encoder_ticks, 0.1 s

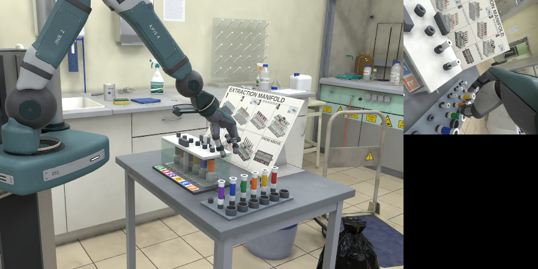R joints -46 20 122 -3 -32, 427 374 141, 32 -12 -94, 33 94 -1, 22, tips 15 21 124, 15 73 126, 6 44 74. Torso joints 670. Base. Camera 827 -632 464, -43 87 -25, 90 45 3
1524,2275,3439,2010,1689,22,15,21,124,15,73,126,6,44,74,670,0,0,2048

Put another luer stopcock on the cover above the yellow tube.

1550,2325,3433,1964,1690,22,15,22,124,15,72,125,6,44,74,670,0,0,2048
